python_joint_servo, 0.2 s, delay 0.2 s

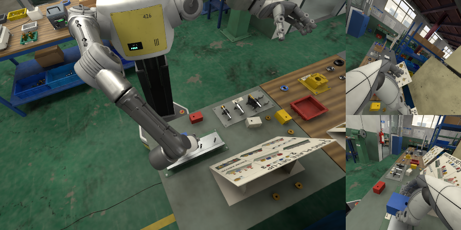R joints 104 7 -132 54 -163 -61 -76, 571 95 166, -42 -5 -90, -12 99 0, 38, tips 14 24 134, 26 78 135, 7 78 135, -11 47 60. L joints 34 138 -25 143 -124 75 8, 429 519 528, 91 19 -38, 23 -97 7, 104, tips 9 10 133, 25 -112 135, 6 -113 135, -11 -113 131. Torso joints 838. Base. Camera 886 43 880, -55 3 -84, 18 98 -9
right.servo_j([1.819, 0.127, -2.311, 0.947, -2.847, -1.059, -1.331])
right.gripper.move(0.038)
right.move_thumb(0.014, 0.024, 0.134)
right.move_index(0.026, 0.078, 0.135)
right.move_middle(0.007, 0.078, 0.135)
right.move_ring(-0.011, 0.047, 0.060)
left.servo_j([0.585, 2.412, -0.439, 2.492, -2.158, 1.308, 0.140])
left.gripper.move(0.104)
left.move_thumb(0.009, 0.010, 0.133)
left.move_index(0.025, -0.112, 0.135)
left.move_middle(0.006, -0.113, 0.135)
left.move_ring(-0.011, -0.113, 0.131)
torso.move(0.838)
base.move(0.000, 0.000, 0.000)

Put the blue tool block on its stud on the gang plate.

right.servo_j([1.755, 0.046, -2.350, 0.776, -2.858, -1.191, -1.377])
right.gripper.move(0.023)
right.move_thumb(0.017, 0.058, 0.123)
right.move_index(0.023, 0.061, 0.131)
right.move_middle(0.006, 0.061, 0.129)
right.move_ring(-0.012, 0.046, 0.060)
left.servo_j([0.583, 2.411, -0.439, 2.497, -2.162, 1.310, 0.146])
torso.move(0.839)
